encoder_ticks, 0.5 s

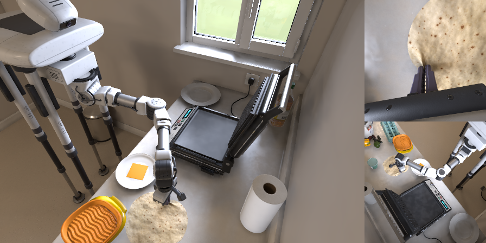R joints -16 86 85 76 96 94 -59, 808 -228 14, 0 0 -100, -1 -100 0, 4. Torso joints 671. Camera 1064 -603 880, -33 66 -68, 89 45 1
1870,3024,3019,2907,3135,3112,1374,4,671

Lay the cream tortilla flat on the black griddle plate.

1872,3050,3004,2906,3114,3138,1373,6,671
